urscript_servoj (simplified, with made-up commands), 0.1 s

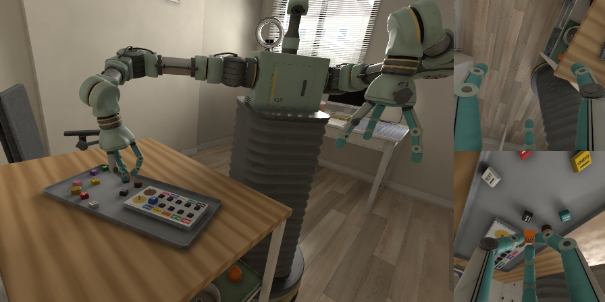R joints 81 94 -96 95 -104 92 -8, 309 -554 75, -3 24 -97, -93 35 12, 16, tips 0 -18 146, 15 9 146, -10 6 144. L joints 105 13 -90 78 -116 118 -64, 534 28 275, 0 0 -100, 0 -100 0, 142, tips 0 82 147, 71 -41 147, -71 -41 147. Torso joints 339. Base. Camera 986 -390 419, -92 17 -35, 15 98 10
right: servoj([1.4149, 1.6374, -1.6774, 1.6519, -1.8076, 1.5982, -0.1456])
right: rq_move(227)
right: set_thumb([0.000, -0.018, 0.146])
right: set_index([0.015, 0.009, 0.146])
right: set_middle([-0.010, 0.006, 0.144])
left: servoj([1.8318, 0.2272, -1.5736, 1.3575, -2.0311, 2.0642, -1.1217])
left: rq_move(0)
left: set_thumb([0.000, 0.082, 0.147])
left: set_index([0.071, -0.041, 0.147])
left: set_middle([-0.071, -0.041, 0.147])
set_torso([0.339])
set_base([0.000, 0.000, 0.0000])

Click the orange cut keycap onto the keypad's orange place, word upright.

right: servoj([1.4423, 1.4471, -1.6816, 1.6821, -1.8950, 1.6993, -0.3695])
right: rq_move(254)
right: set_thumb([0.000, -0.014, 0.145])
right: set_index([0.012, 0.005, 0.144])
right: set_middle([-0.011, 0.006, 0.144])
left: servoj([1.8254, 0.2281, -1.5734, 1.3615, -2.0338, 2.0595, -1.1168])
set_torso([0.342])
set_base([0.000, 0.000, 0.0001])
